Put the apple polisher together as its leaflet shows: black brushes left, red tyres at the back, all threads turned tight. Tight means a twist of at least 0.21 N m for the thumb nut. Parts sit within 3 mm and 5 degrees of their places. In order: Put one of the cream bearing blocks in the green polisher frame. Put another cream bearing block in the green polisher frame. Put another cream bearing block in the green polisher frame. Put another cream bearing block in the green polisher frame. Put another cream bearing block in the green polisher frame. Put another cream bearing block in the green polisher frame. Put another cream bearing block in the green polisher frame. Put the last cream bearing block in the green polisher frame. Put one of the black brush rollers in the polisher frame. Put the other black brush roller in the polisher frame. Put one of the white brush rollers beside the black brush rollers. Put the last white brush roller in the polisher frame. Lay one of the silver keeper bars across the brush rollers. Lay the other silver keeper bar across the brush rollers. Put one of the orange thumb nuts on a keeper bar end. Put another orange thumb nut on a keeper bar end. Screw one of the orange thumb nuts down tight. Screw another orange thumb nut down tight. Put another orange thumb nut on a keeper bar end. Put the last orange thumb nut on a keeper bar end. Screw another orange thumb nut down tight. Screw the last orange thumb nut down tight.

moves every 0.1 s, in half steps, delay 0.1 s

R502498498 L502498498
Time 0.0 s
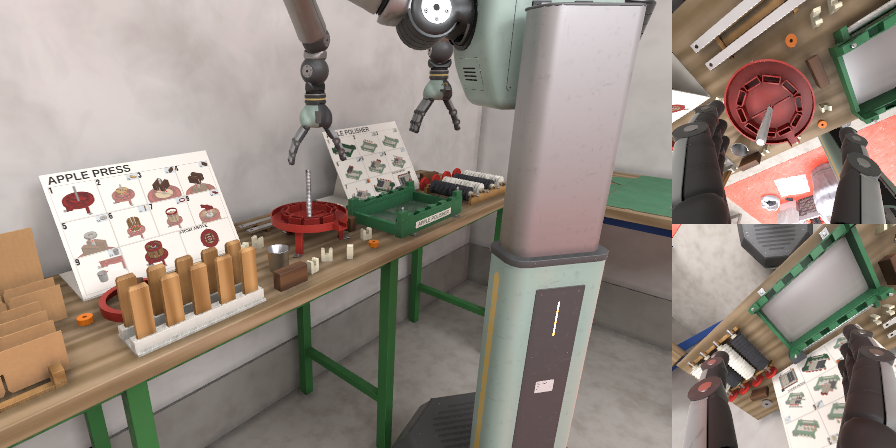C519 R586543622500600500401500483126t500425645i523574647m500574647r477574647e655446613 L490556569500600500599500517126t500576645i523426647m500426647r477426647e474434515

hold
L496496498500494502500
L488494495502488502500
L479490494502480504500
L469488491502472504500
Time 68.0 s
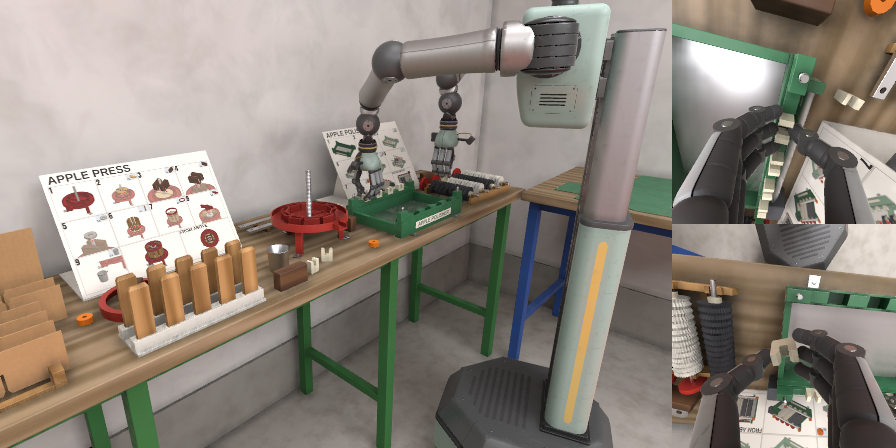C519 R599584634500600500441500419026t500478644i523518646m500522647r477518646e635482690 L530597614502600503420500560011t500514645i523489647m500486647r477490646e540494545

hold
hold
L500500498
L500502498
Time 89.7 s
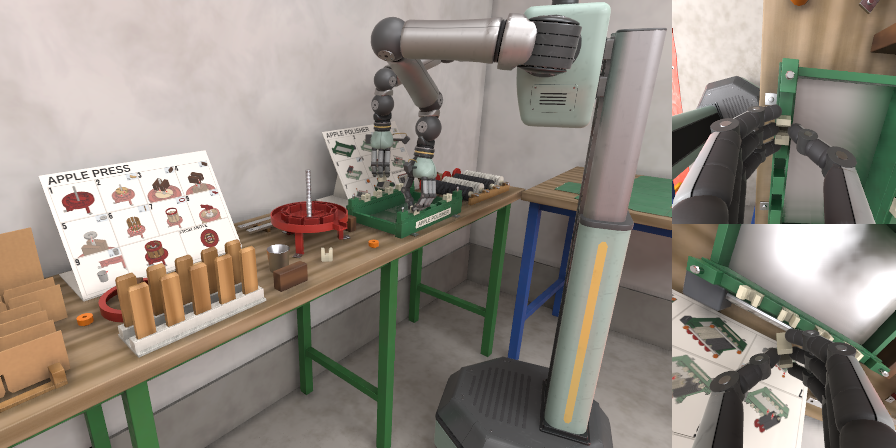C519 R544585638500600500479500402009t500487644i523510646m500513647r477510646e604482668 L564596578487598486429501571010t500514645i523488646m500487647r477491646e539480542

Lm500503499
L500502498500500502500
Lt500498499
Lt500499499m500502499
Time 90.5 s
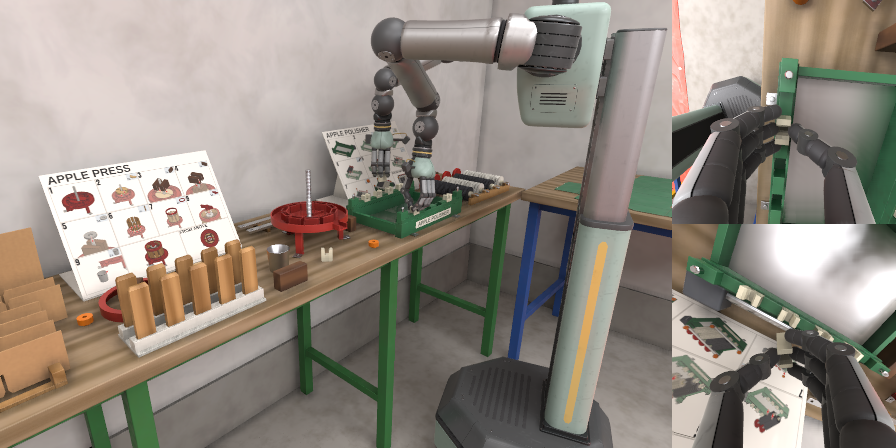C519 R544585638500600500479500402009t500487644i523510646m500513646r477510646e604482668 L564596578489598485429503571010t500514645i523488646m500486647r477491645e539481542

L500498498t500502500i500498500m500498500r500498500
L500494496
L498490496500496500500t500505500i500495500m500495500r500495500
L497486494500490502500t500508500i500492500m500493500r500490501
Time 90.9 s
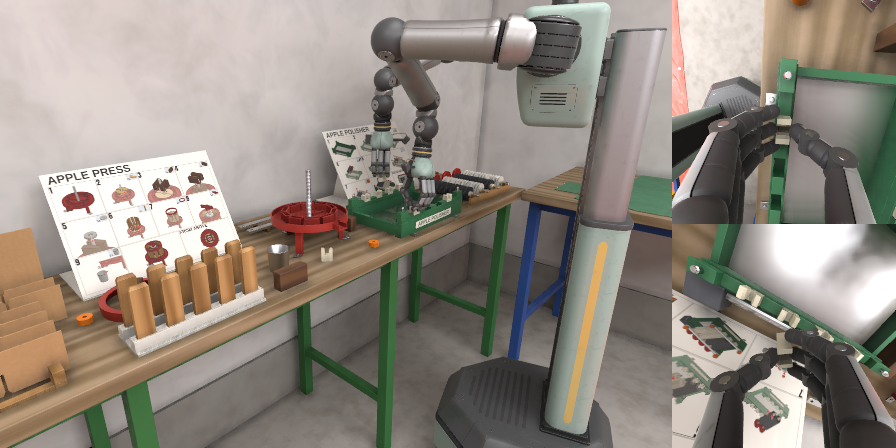C519 R544585638500600500479500402009t500487644i523510646m500513646r477510646e604482668 L564596578488598485429502571014t500516645i523486646m500484647r477489646e539480542

L489480489498478502500t500510500i500489501m500491500r500485501
L483476486498468502500t500511500i500488501m500490500r500484501
L476476481498458504500t500510499i500490500m500491499r500489500
L472480477496450504500i500494500m500495500r500495500e491492475
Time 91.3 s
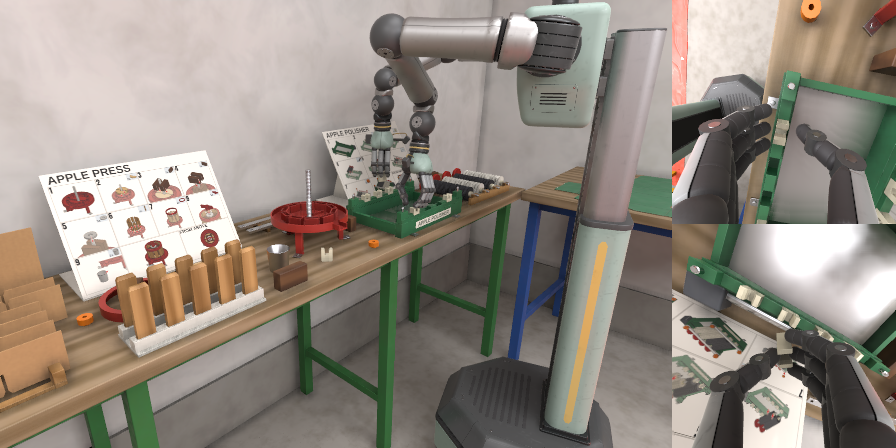C519 R544585638500600500479500402009t500487644i523510646m500513646r477510646e604482668 L561592576490598482417502556035t500526645i523474647m500474647r477473647e537478538

L469486474494446503500e489496473
L468488476494446503500t500502500m500499500e489498473
L470490477494448501500e494486481
R504498496 L471490475494448501500e498482486
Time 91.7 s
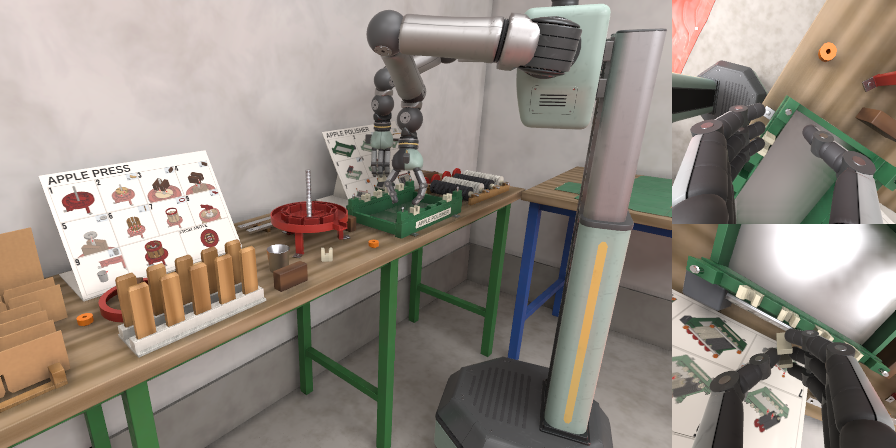C519 R544585638500600500479500402009t500487644i523510646m500513646r477510646e604482668 L555589571496597476403502524043t500531645i523470647m500470647r477470647e535477533

R509500489500494502500 L470490477494448501500
R517500476502486504500 L469492474494448501500
R527500457505476507500 L471494475494448499500
R541502436505466507500 L471494475494448499500
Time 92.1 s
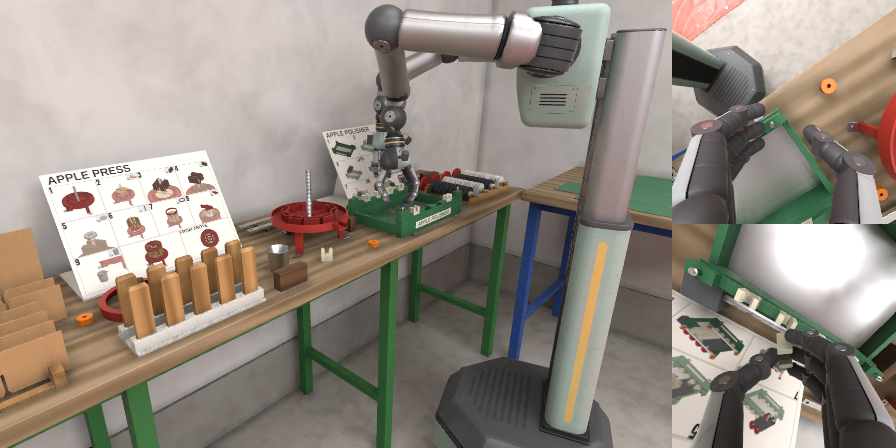C519 R546585635498600501486501401009t500487644i523510646m500513646r477510646e605482668 L547587565508595471402502479044t500532645i523470647m500470647r477470647e533476526

R553506417505456509500 L469494474494448499500
R560506406507450513500 L469496474494448497500
R562508406507448513500e484498482 L471498475496448498500
R563508404505446513500e478500476 L471498473496446498500
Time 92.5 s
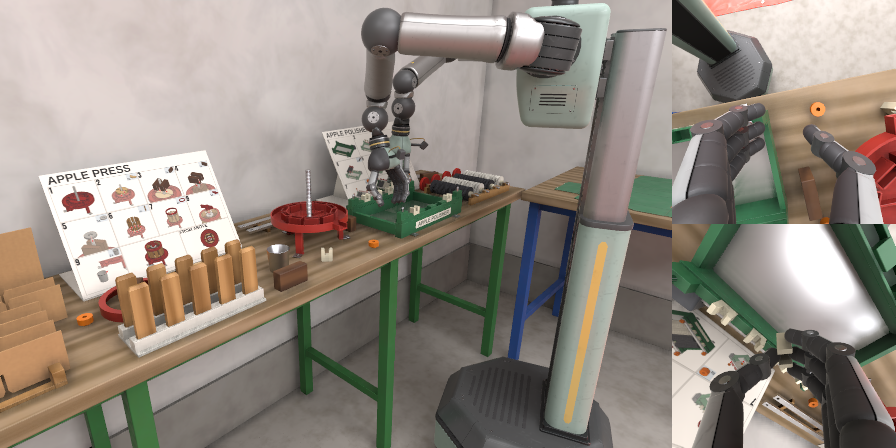C519 R555586620491600504514505401009t500487644i523510646m500513646r477510646e604482668 L541586561519594472415502447044t500532645i523470647m500470647r477470647e531478519

R560508406501446512500e477508473 L471498473496448496500
R560508408500448514500e477510471 L469498474496448496500
R557508418499454512500 L468500476494448495500e494516463
R548506431499460510500 L471498475496448496500e498512462
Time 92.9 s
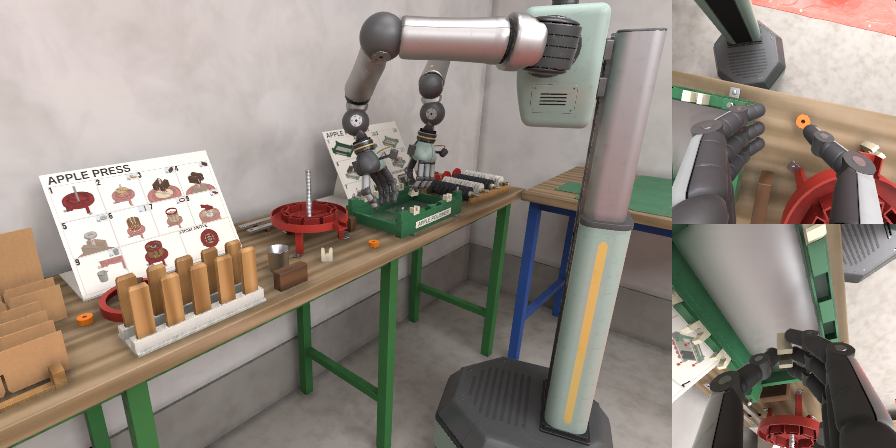C519 R570589597478598500555512417009t500487644i523510646m500513646r477510646e597483660 L534586555533592481447502415044t500532645i523470647m500470647r477470647e530482507

R534502449497470508500 L471496475496448496500e498512460
R521502470498482504500 L473498475498448496500e503514456
R511500487 L473500475499448494500
R504500496500498502500 L473498475499448494500
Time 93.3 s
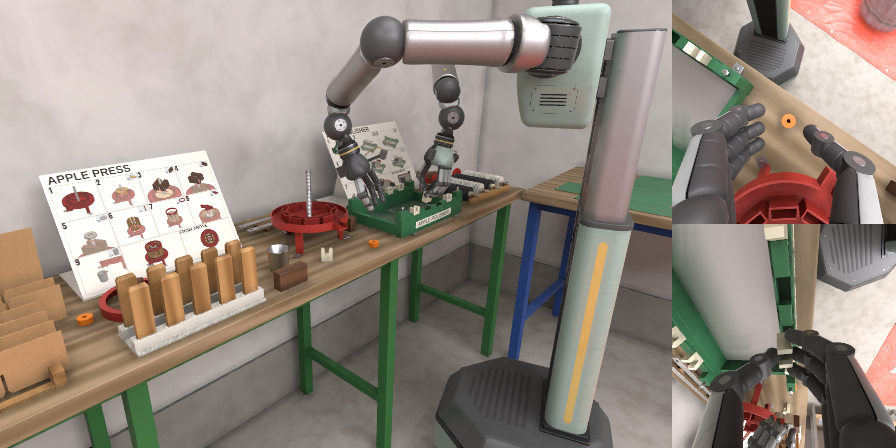C519 R576589588475597494569514429009t500487644i523510646m500513646r477510646e595484657 L528586550541591492479501402044t500532645i523470647m500470647r477470647e530484499

L473498475498446496500
R504498500500500500500 L473498475500448496500
R504498500 L473496475503448494500
L473496475503448494500
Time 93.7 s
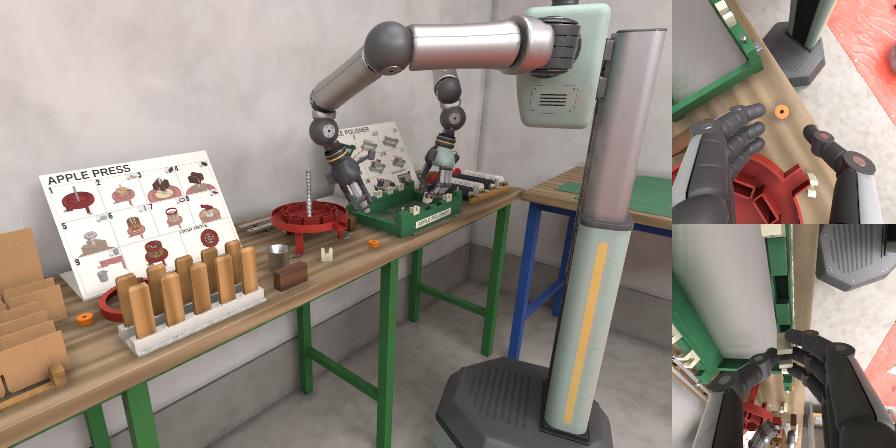C519 R576589587474596494569514429009t500487644i523510646m500513646r477510646e595485656 L520586544545588512523501403044t500532645i523470647m500470647r477470647e532488483

L475498473503446494500
L475498475503448494500
L475498475502448496500
L476498477504448496500
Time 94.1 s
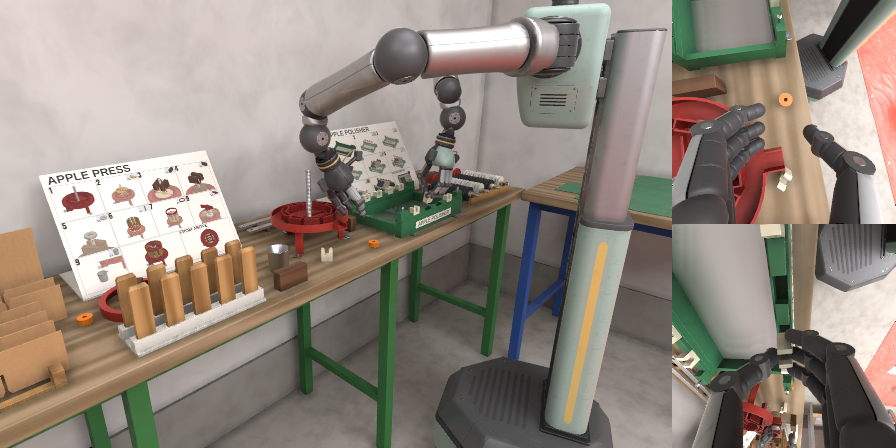C519 R576589587474596494569514429009t500487644i523510646m500513646r477510646e595485657 L514585539542586529555501417044t500532645i523470647m500470647r477470647e535491473

L475500475504446496500
L475502475504446496500
L477506475504448496500
L475508475506446497500
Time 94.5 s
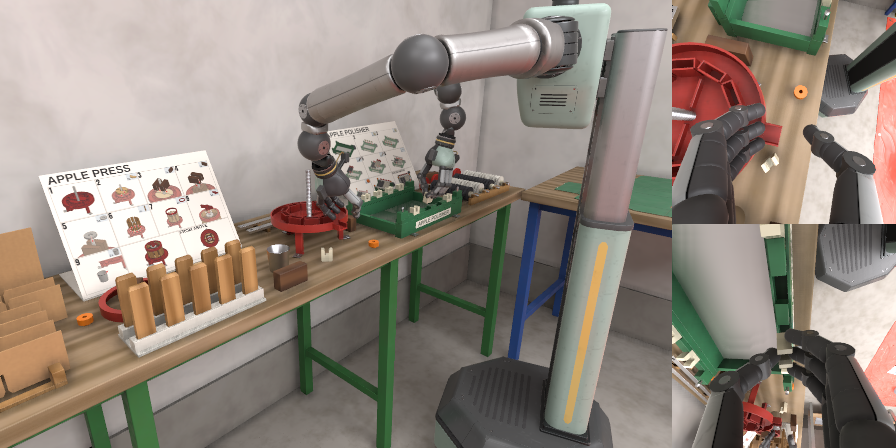C519 R576589587474596494569514429009t500487644i523510646m500513646r477510646e595485657 L508586534530584545583500444044t500532645i523470647m500470647r477470647e542495459

L474510477506446499500
L477512475506448501500
L478514478506448501500
L478518478506450499500
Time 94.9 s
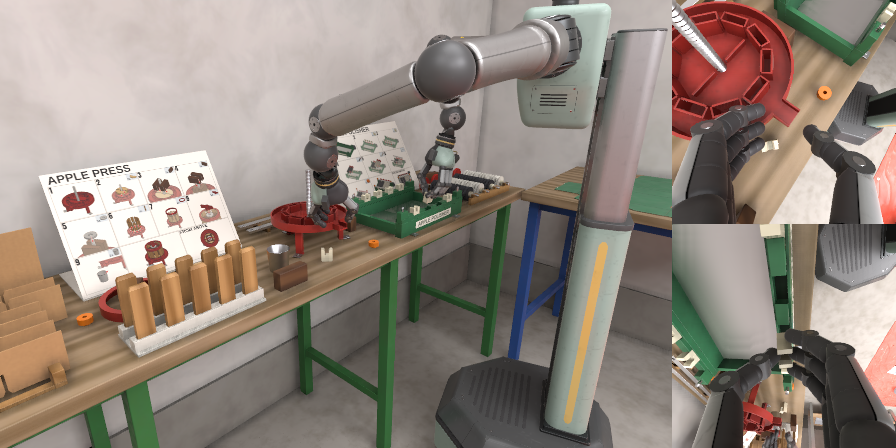C519 R576589587475597494569514429009t500487644i523510646m500513646r477510646e595485657 L501588529511581557598500481044t500532645i523470647m500470647r477470647e551498448

L482522482506458501500
L485526486504468500500
L493522493502480502500
L496518498502490502500
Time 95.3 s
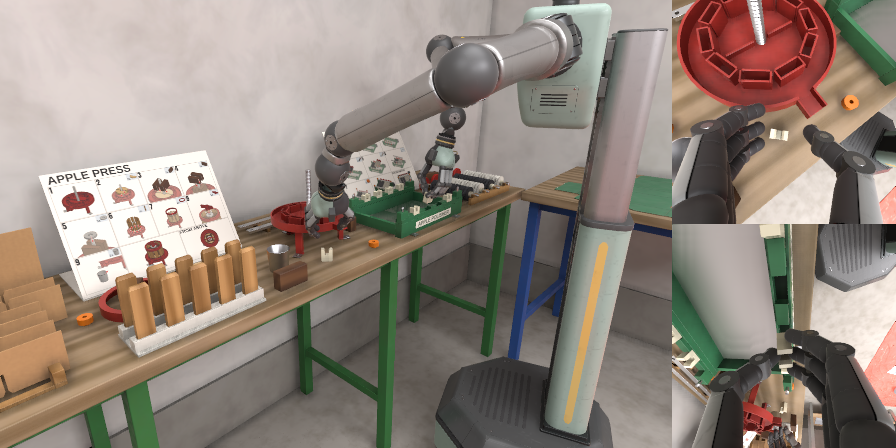C519 R576589587474596494569514429009t500487644i523510646m500513646r477510646e595485657 L496593525493579561599500512044t500532645i523470647m500470647r477470647e557499442

hold
L504502500
L504498500
hold
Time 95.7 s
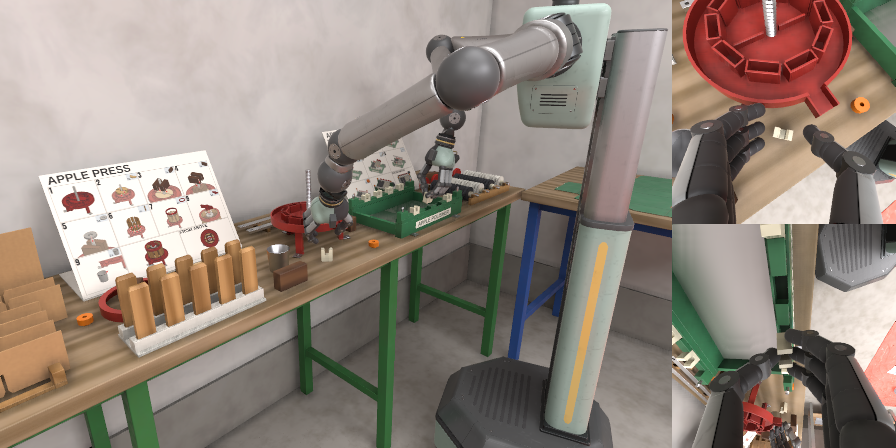C519 R576590587475597494569514429009t500487644i523510646m500513646r477510646e595485657 L496596524490578561599500517044t500532645i523470647m500470647r477470647e557500441

hold
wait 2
R504500504 L504498504
hold
L504496502
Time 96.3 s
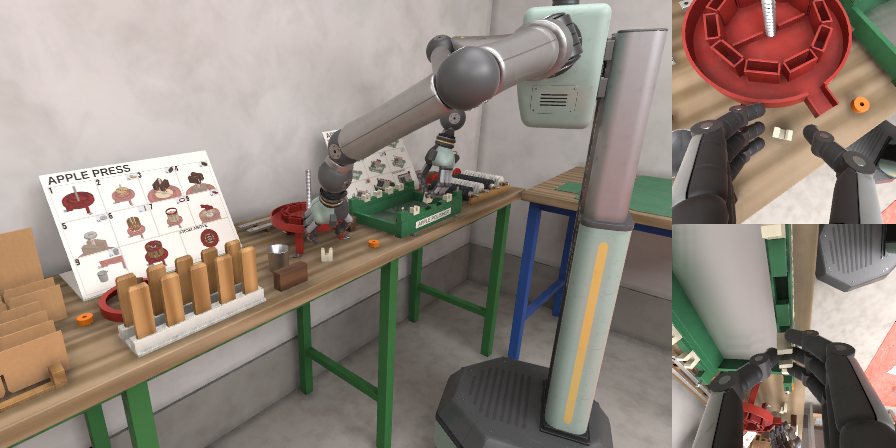C519 R576590588474596494569514429009t500487644i523510646m500513646r477510646e596485657 L496596524490578561599500517044t500532645i523470647m500470647r477470647e557500441

hold
hold
R502498500
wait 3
R502504500504500502500 L502502500i500500499
R502512498506498505500 L502510498
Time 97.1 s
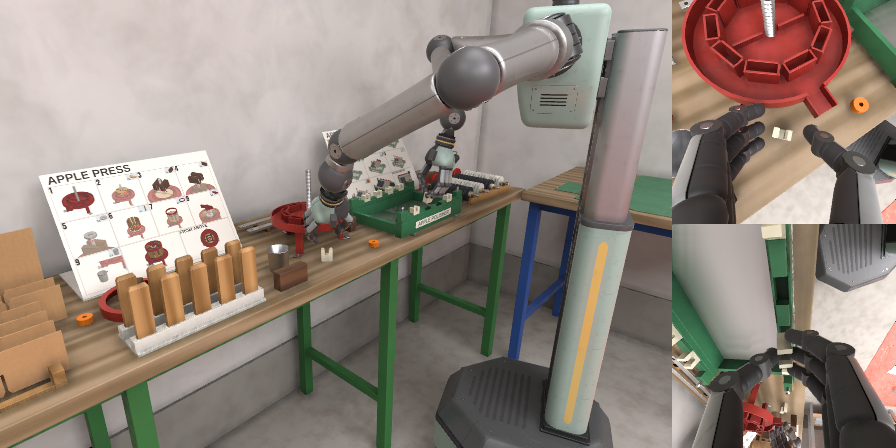C519 R576590588475597494569514429009t500487644i523510646m500513646r477510646e596485657 L496596524490578561599500517044t500532645i523470647m500470647r477470647e557500441

R502514496507496507500 L503522494498498500500
R500512496507498507500 L503530494e489508513
R502512496506500505500 L504534498i500500501
R504512498504500502500 L502536500t500498500m500502500r500502500
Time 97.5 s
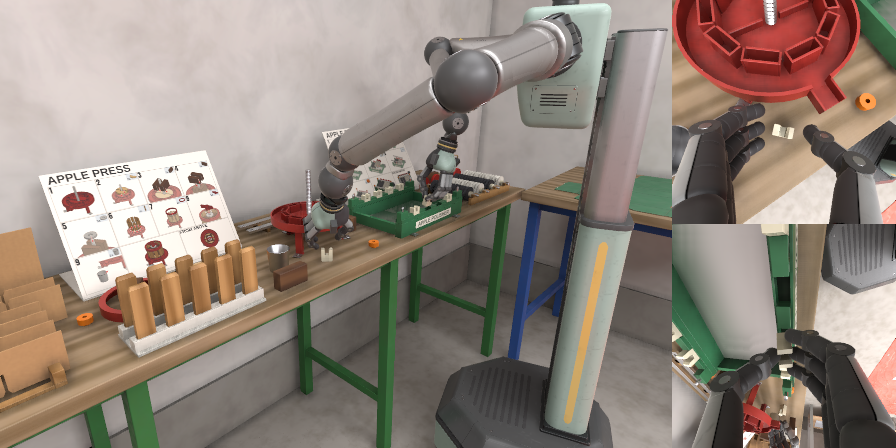C519 R576592587471596498570520431009t500487644i523510646m500513646r477510646e593487652 L496600524489579560598500517044t500532645i523470646m500470647r477470647e556501443

R504510500 L504536502t500495500i500504500m500505500r500505500
R504506500 L502528504t500492500i500508500m500509500r500509500
R504504500 L504518504t500495500i500510500m500505500r500505500
R504504498496500498500 L502510502t500495500i500505500m500505500r500505500
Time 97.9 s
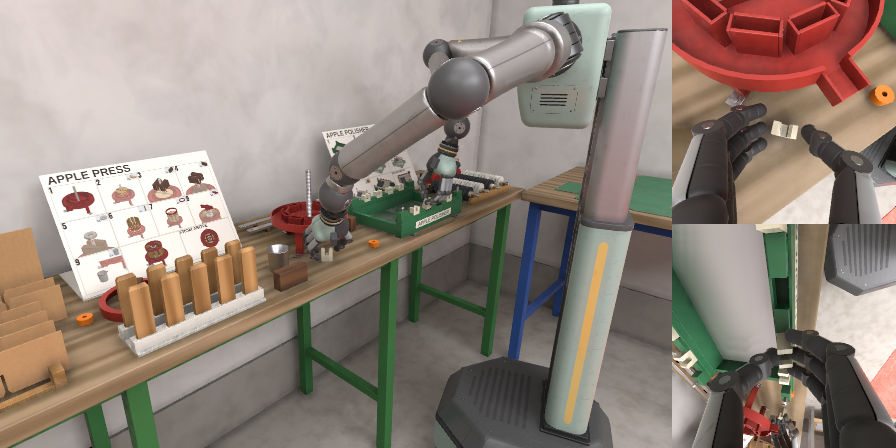C519 R576595587470595500570522432009t500487644i523510646m500513646r477510646e592488650 L496608524489579561598500517036t500528645i523473647m500474647r477474647e555505445

R502504502489500491500t500501500i500501500m500497499r500501500 Lt500495500i500505500m500504500r500504500
R499504508484500484500 Lt500499500i500501500m500501500r500501500
R497504510480500480500 Lt500496499i500502499m500502499r500502499
R495506510480500480500 Lt500496498i500502499m500503499
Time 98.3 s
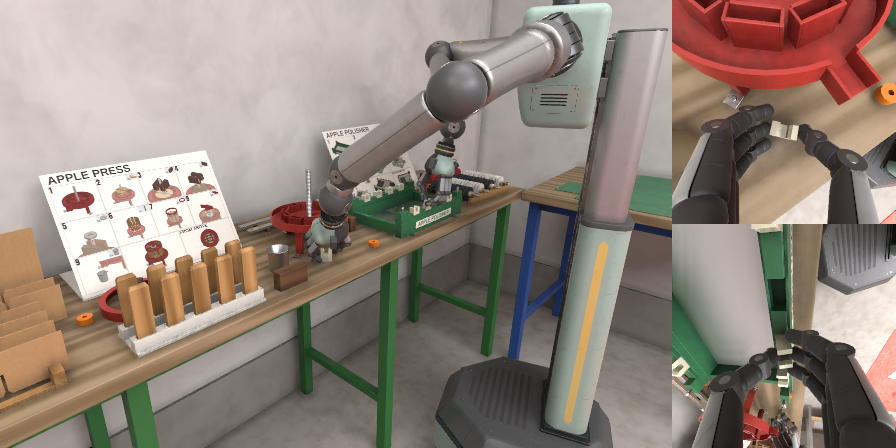C519 R576596587476597493571513430009t500486644i523510646m500513646r477510646e595490657 L495609524489579560598500518028t500524645i523480647m500478647r477479647e554505446

R495504508482500484500 Lt500495499m500504499r500502500
R497500506485500488500 Lt500497499i500501500
R500498504491500493500 L504498500
hold
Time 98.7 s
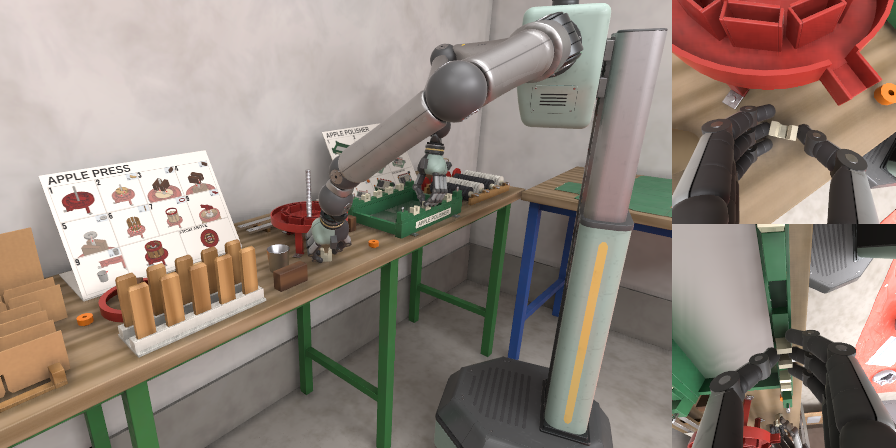C519 R575597588488597481571495430009t500486645i523511646m500513646r477511646e602491665 L495610524489579560598500518027t500522644i523481646m500478647r477480646e554505446

hold
R502500500 Lt500497499i500501500m500505499
R502502500 Lt500496499
Lr500502500
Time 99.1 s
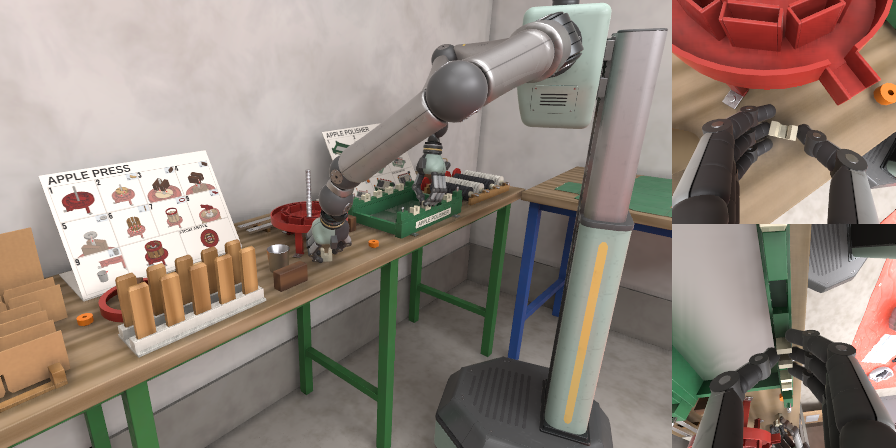C519 R574597588489597479571493430009t500486645i523511646m500513646r477511646e602492666 L496610524489579560598500518027t500522644i523482646m500478647r477480646e554505446

R504502500
Lm500506499
Li500501500
Rt500503499r500499500
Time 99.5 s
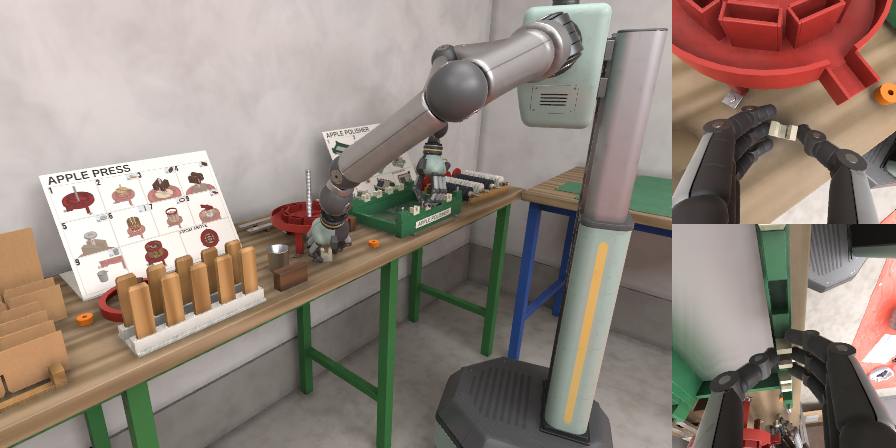C519 R574597588489597479571493430009t500486645i523510646m500513646r477511646e602492666 L496610524489579560598500518027t500522644i523482646m500478647r477481646e554505446

hold
Ri500500501
R502500502t500501500i500499500m500499500 L502496498
R502498502t500499500i500501500m500501500r500501500 L502492496
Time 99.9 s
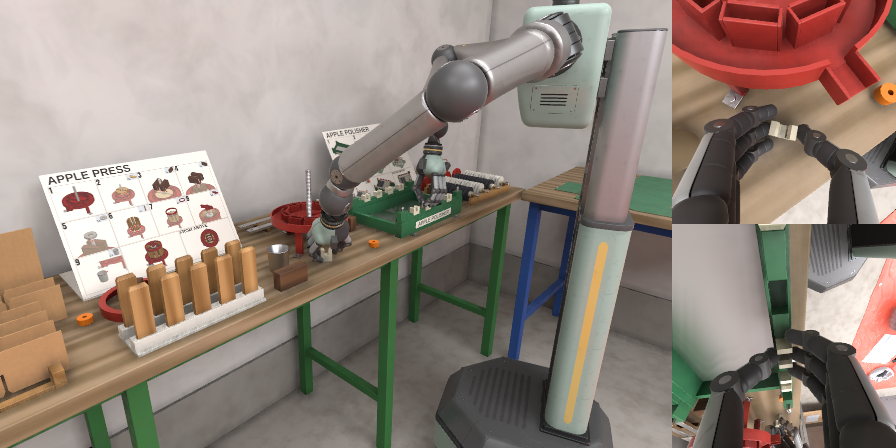C519 R574597588490597479571493430009t500486644i523510646m500513646r477510646e602492666 L496610524489579560598500518027t500522644i523483646m500478647r477481646e554505446

Rr500502500 L503490492
Rt500498500i500501500m500501500 L503490490t500498500i500499501m500505499
R504496500t500498500i500502500m500501500r500502500 L505484494500502500500
L506472501500504500500i500499500
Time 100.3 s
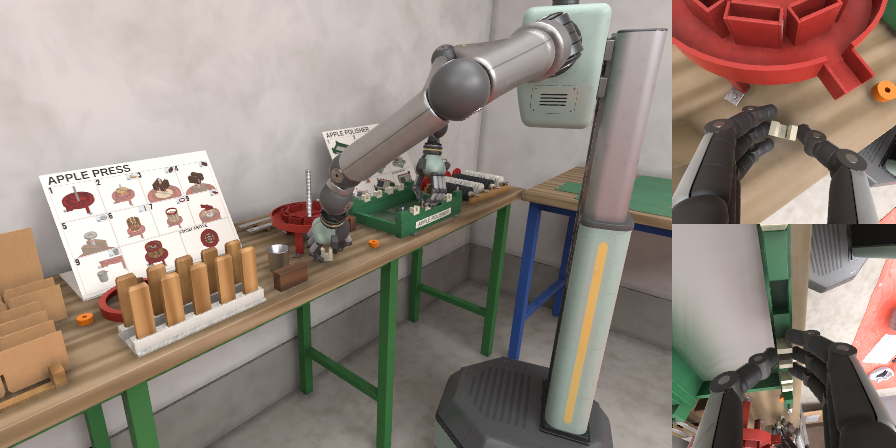C519 R574597588490597479571493430012t500485645i523511646m500514647r477511646e602492666 L496608522489579560598500517027t500523645i523483646m500478647r477482646e555504444

R509494509500504500500t500496500i500505500m500504500r500505500 L509450507500508500500
R516490522502508500500t500492500i500509500m500508500r500509500 L513428513500514500500
R528486541502516498500t500489500i500512501m500510500r500513500 L520416520498522500500
R542482559502524498500t500488500i500513501m500512500r500514500e542480543 L527414527498532500500
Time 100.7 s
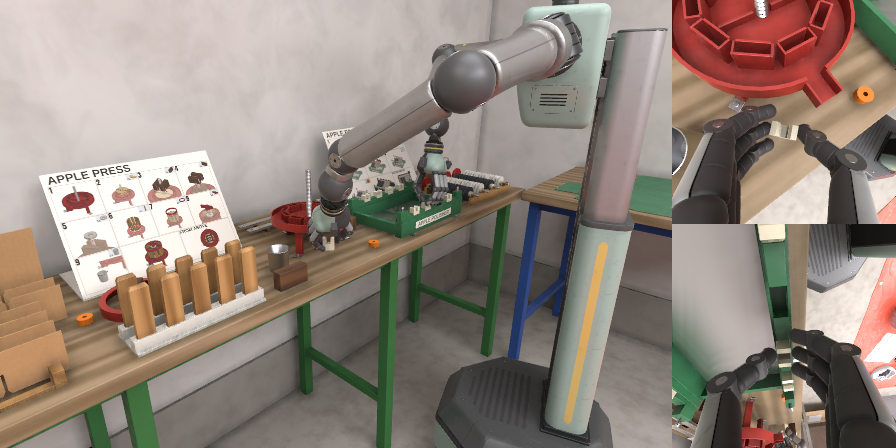C519 R576596590489597480569493428019t500481645i523516646m500518647r477516646e604491668 L497599524493579561599500511027t500523645i523482646m500478647r477482646e557501442

R550478574504532498500t500488500i500513501m500512500r500513501 L537434534498540500500
R555476582504536496500t500487500i500512500m500512500r500512500 L540454541498546500500t500496499i500501500
R559476587504538496500i500509500 L542476543496550500500t500497499
R561478587504538496500r500505500 L543488545496552502500e454496553
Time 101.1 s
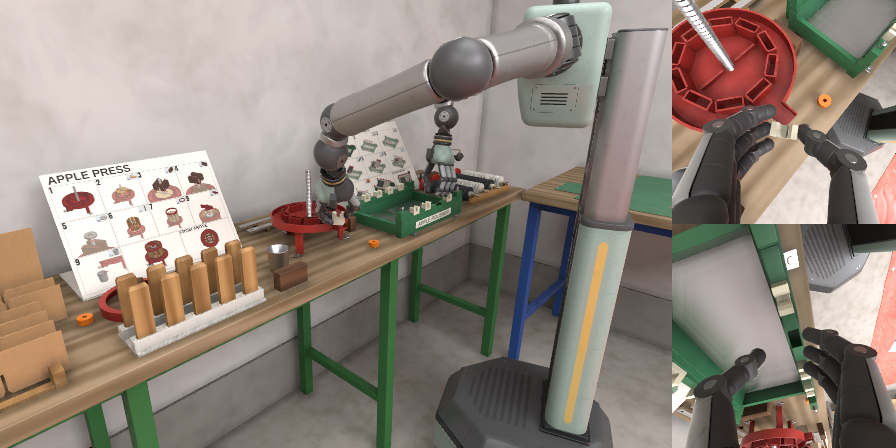C519 R585592605487598485551494414047t500468645i523531647m500532647r477532647e616487679 L505585530509580559599501483027t500523645i523482646m500478647r477482646e554496444

R559482585505538494500e587478548 L547496545498554502500e453494559
R559484587503538494500e592482542 L546498543498554502500
R559490587503538494500e604490539 L546498543498552502500
R559498587503538494500e611510534 L547498545496552502500
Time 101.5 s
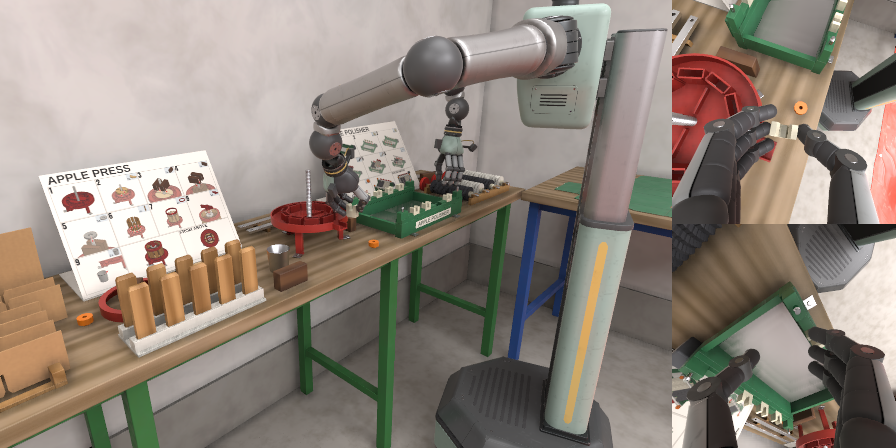C519 R597588625487599492524495403057t500462645i523536647m500536647r477536647e636483690 L514583540530581550584501447027t500523645i523483646m500478647r477482646e544495456

R559504587503538494500e618522527 L547498545498554502500
R559506589503538494500e619518517 L547498545498554502500
R561508589503538494500e616510508 L547498545498552502500
R559510587503536494500 L547498545500552504500
